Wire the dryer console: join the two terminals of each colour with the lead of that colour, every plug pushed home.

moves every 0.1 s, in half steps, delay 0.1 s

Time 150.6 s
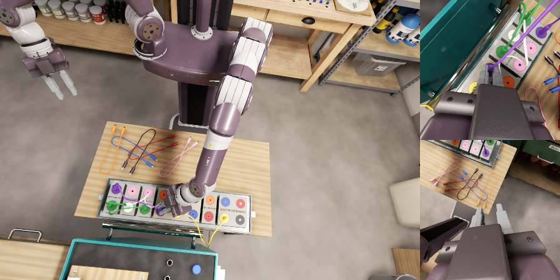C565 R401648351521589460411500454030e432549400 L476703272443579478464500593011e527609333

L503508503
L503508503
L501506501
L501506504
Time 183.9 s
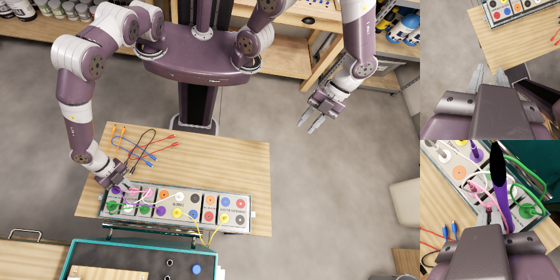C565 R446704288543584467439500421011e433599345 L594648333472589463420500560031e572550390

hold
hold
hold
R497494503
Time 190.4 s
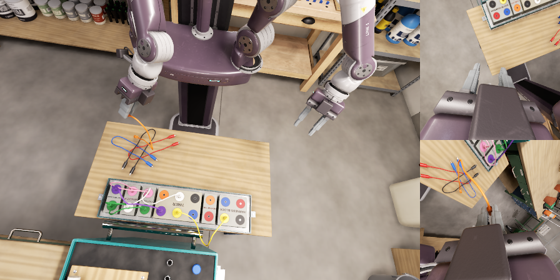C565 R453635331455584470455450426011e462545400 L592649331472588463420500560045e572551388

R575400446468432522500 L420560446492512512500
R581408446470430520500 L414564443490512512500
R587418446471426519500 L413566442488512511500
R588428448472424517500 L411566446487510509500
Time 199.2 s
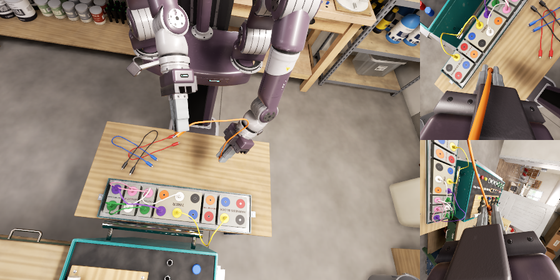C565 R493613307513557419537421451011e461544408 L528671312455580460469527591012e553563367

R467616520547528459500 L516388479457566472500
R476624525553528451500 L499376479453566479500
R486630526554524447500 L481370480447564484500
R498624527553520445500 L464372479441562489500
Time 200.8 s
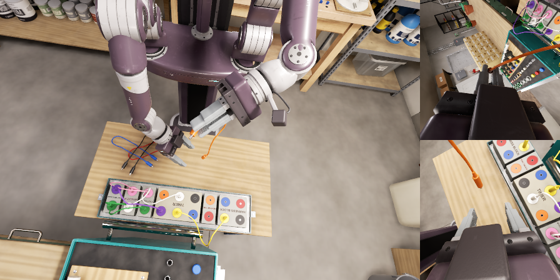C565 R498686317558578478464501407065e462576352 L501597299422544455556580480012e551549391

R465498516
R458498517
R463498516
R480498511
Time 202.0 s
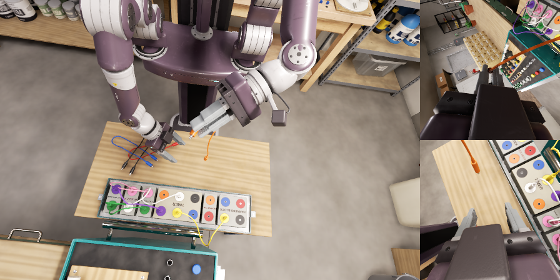C565 R489686321558578478465500407065e456575353 L501597299422544455556580480012e551549391

hold
hold
hold
hold
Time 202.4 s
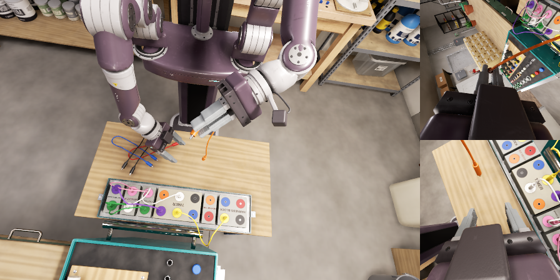C565 R489686321558578478465500407065e456575353 L501597300422544455556580480012e551549391

hold
hold
hold
hold
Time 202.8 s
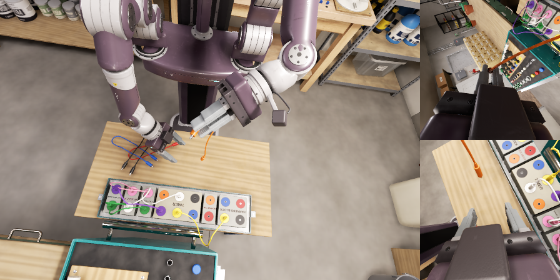C565 R489686321558578478465500407065e456575353 L501597300422544455556580480012e551549391

hold
hold
hold
hold
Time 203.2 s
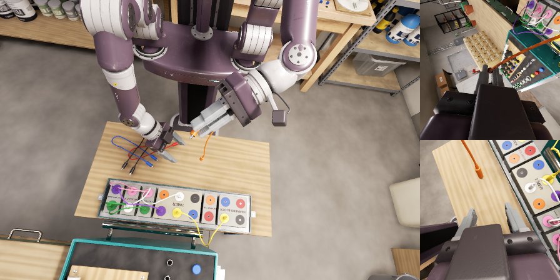C565 R489686321558578478465500407065e456575353 L501597300422544455556580480012e551549391

hold
hold
hold
hold
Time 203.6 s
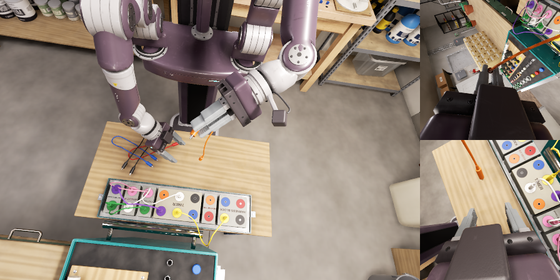C565 R489686321558578478465500407065e456575353 L501597300422544455556580480012e551549391

hold
hold
hold
hold
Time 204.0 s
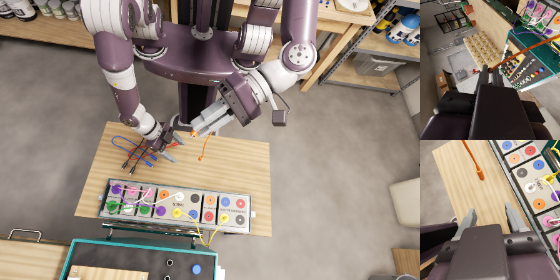C565 R489686321558578478465500407065e456575353 L501597300422544455556580480012e551549391

hold
hold
hold
R522494509508508500478
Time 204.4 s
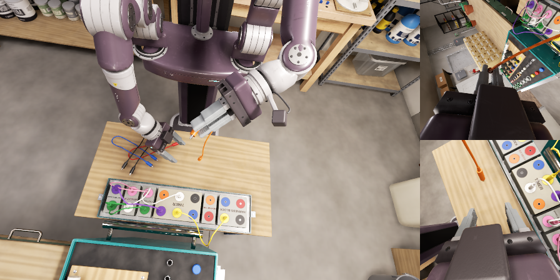C565 R489686321558578478465500407065e456575353 L501597300422544455556580480012e551549391

R545492519518518499500
R550490519527530502500
R543488514534540507500
R538488508531546512500
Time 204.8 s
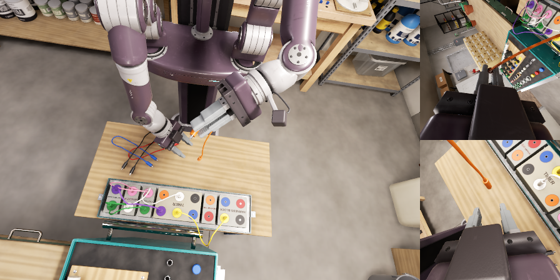C565 R498685323554582481449514415043e463573355 L501597300422544455556580480012e551549391

R532490505526550519500
R527492505519554523500
R523496504510556526500
R521498499500558530500
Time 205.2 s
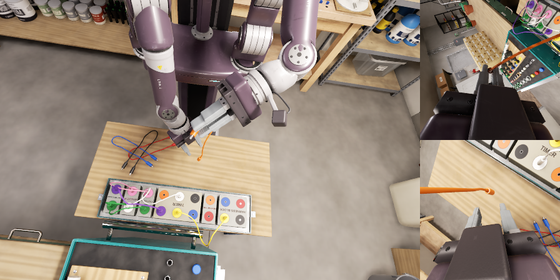C565 R505683324534592479419517444043e474567361 L501597299422544455556580480012e551549391

R517500498492558532500
R513502502483556532500
R511500500475552532500
R510500496469550529500e562540535 Le500498500
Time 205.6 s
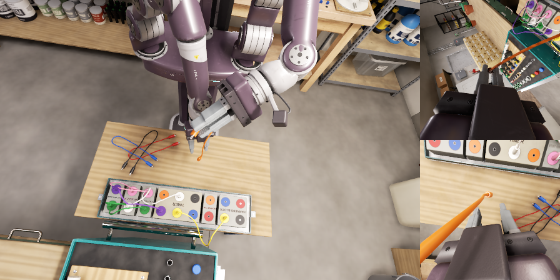C565 R509684324500593465402494483043e488568369 L502597299422544455556580480012e551549391

R507504493467548526500
R505504485470538520500
R504504480477526513500
R502502487487514507500
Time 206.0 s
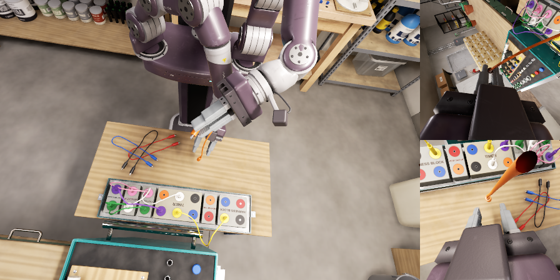C565 R511684321471582450404477518043e501577374 L502597299422544455556580480012e551549391

hold
hold
hold
hold
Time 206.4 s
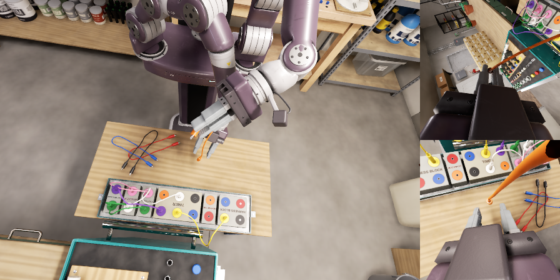C565 R511685320467579449406476523043e504580374 L502597300422544455556580480012e551549391

R492498483
R487498468501500499500
R489498477
R495498494499500499460
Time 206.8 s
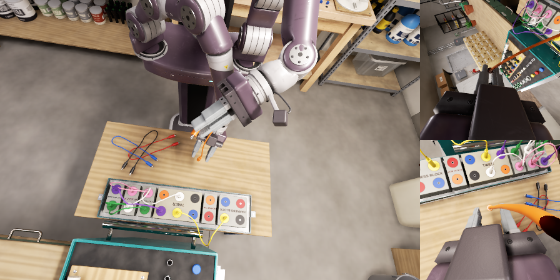C565 R509685316468580449406476523043e502580372 L502597299422544455556580480012e551549391

R500498503499500499460
R500498506500500500474
hold
R499492501 L499502501
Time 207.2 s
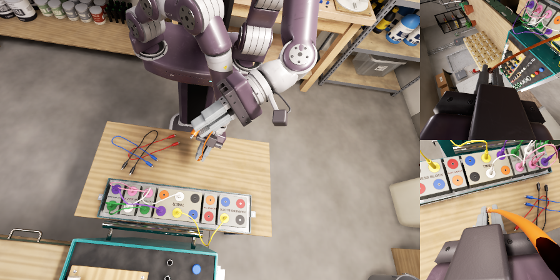C565 R509684316468580449405477522011e502580371 L502597300422544455556580480012e551549391

R499464499497500494500 L506520500503500500500
R494430497493498490500 L514542498507498499500
R479408481488494481500 L521560497517494498500
R459404459484490474500 L526570495530490497500
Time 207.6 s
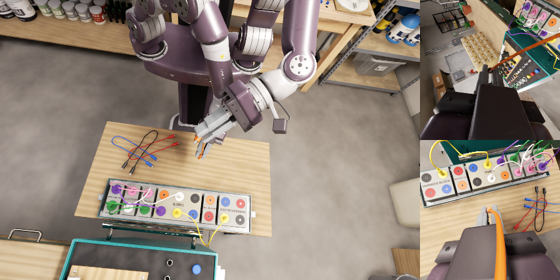C565 R509674315474580446404483522011e498574374 L504603299422546456557581484012e551549389

R436424434482488478500 L526576490540486496500
R419454417483486488500 L524578488546482493500
R411490411487486498500 L526580487547480495500
R412520415491488503500 L527578485544478497500
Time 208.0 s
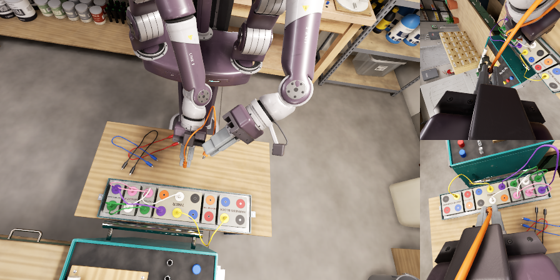C565 R494661299490575435401498513011e481564376 L510620296429560465560579515012e552552380

R423560432497492503500 L529578487542474499500
R441594454503492500500e475574438 L527576488540472501500
R460616477506494497500e479590448 L526574490539472504500e504516475
R476624495507496493500e481604468 L523574487538472506500e509534442
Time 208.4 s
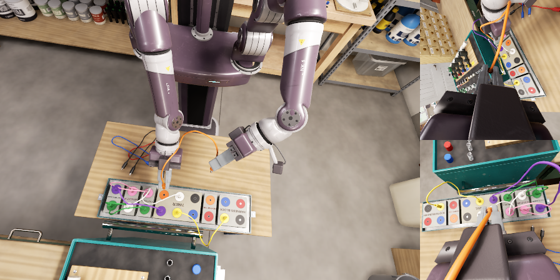C565 R479676286494575434400497506011e472575365 L516638293435570473553569550012e553557368

R488610505e492564488 L522566485534476504500e509536445
R496586507501498499500 L516552488525480504500
R500552503 L509528495514488500500
hold
